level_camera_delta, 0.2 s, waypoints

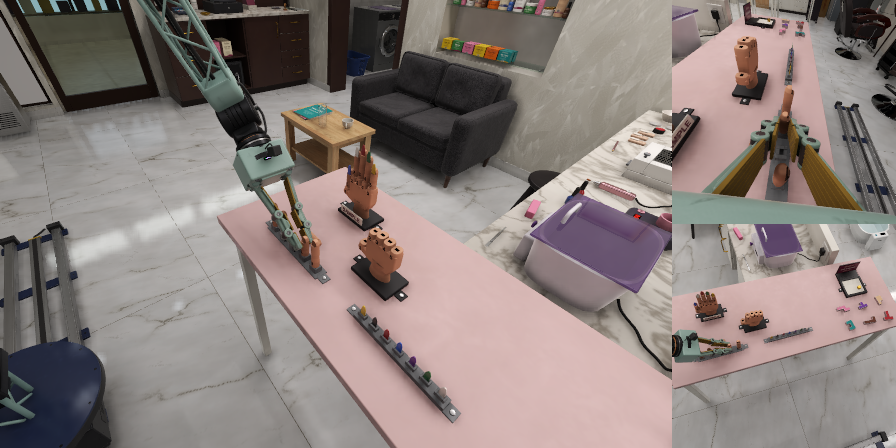R -69 518 546, 47 65 -60, -78 0 -62, 18. Camera 1395, 2 65 76, 100 -3 0

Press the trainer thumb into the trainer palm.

R501483499500500500491
